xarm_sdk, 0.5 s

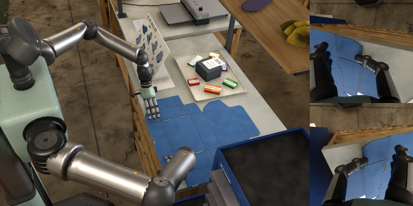R 523 -218 8, 4 36 -93, 11 93 36, 59, tips 0 7 135, 23 84 142, 0 84 142, -23 84 142. L 570 188 10, -4 -36 -93, 10 93 -36, 60, tips 0 -7 134, 23 -84 142, 0 -84 142, -23 -84 142. Base. Camera 156 -859 1225, 27 64 -72, 92 -40 -1
right.set_servo_cartesian([523.4, -218.5, 8.5, 158.8, -0.2, 173.2])
right.set_gripper_position(399)
right.move_thumb(0.0, 7.5, 134.7)
right.move_index(23.0, 84.4, 141.9)
right.move_middle(0.0, 84.4, 141.9)
right.move_ring(-23.0, 84.4, 141.9)
left.set_servo_cartesian([570.2, 187.7, 10.4, -158.8, -0.2, 173.7])
left.set_gripper_position(402)
left.move_thumb(0.0, -6.7, 133.8)
left.move_index(23.0, -84.0, 141.6)
left.move_middle(0.0, -84.0, 141.6)
left.move_ring(-23.0, -84.0, 141.6)
base.move(0.0, 0.0, 0.0)

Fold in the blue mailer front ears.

right.set_servo_cartesian([523.4, -215.6, 16.8, 147.0, -0.2, 173.3])
right.set_gripper_position(419)
right.move_thumb(0.0, 5.2, 135.9)
right.move_index(23.0, 84.6, 141.7)
right.move_middle(0.0, 84.6, 141.7)
right.move_ring(-23.0, 84.6, 141.7)
left.set_servo_cartesian([570.0, 185.6, 18.8, -146.7, -0.2, 173.7])
left.set_gripper_position(419)
left.move_thumb(0.0, -4.7, 135.9)
left.move_index(23.0, -84.1, 141.5)
left.move_middle(0.0, -84.1, 141.5)
left.move_ring(-23.0, -84.1, 141.5)
